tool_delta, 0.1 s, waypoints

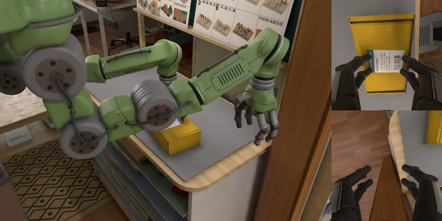R 241 534 674, 0 100 0, -38 0 92, 69, tips 18 -43 147, 18 42 147, -18 43 147, -18 -43 147. L -2 629 875, 1 100 1, -91 1 -42, 69, tips 18 41 146, 18 -43 147, -18 -43 147, -18 41 146. Base. Camera 718, -1 56 83, 100 2 0

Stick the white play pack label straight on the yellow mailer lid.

R500501500500500500501t500500500i500499500m500500500r500499500 L500499485500500500505t500501500i500498500m500498500r500502500 B500500500
